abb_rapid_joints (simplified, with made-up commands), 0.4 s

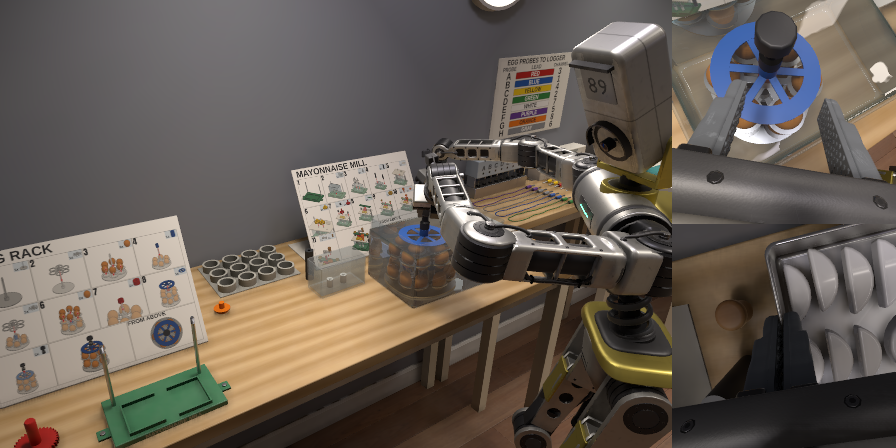R joints 78 73 -86 55 -98 65 29, 474 -656 955, 25 -24 -94, -70 -71 -1, 3. L joints 96 21 -87 99 -78 48 -8, 424 -119 1122, 7 -72 -69, -100 -10 0, 56. Torso joints 453. Base. Camera 400 1079 1617, 20 -89 -41, -97 -22 0
T_ROB_R: MoveAbsJ [78.5,72.6,-85.5,54.9,-98.4,64.7,29.3], v10, fine, tool0;
T_ROB_R: g_MoveTo 2.5;
T_ROB_L: MoveAbsJ [96.5,20.8,-86.6,99.0,-77.5,48.4,-7.8], v10, fine, tool0;
T_ROB_L: g_MoveTo 56.0;
Set_torso [453.2];
Set_base [0.0,0.0,0.0];

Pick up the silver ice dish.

T_ROB_R: MoveAbsJ [84.6,79.9,-82.9,74.7,-103.6,75.5,38.6], v200, fine, tool0;
T_ROB_R: g_MoveTo 0.0;
T_ROB_L: MoveAbsJ [92.9,41.5,-82.5,115.9,-72.6,50.3,-15.2], v300, fine, tool0;
T_ROB_L: g_MoveTo 79.9;
Set_base [-0.1,0.0,0.0];
